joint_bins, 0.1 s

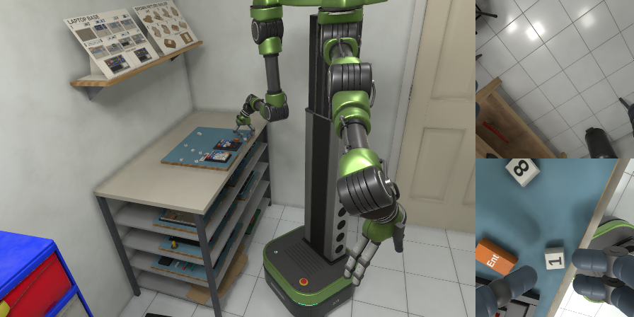R joints 101 -16 103 40 -79 98, 93 -514 40, 0 0 -100, -91 41 0, 26, tips 0 -22 129, 12 21 131, -12 21 131. L joints 50 78 3 -31 -107 -52, 468 760 334, 0 -1 -100, -100 0 0, 126, tips 0 75 145, 12 -74 147, -12 -74 147. Torso joints 810. Base. Camera 931 1069 906, -38 -78 -49, -87 48 -10

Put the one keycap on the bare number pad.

127 129 125 128 130 127 44 128 131 128 128 125 128 128 125 128 128 128 128 128 128 128 255 128 128 128 128 128 128 128 128 128 128 128 128 128
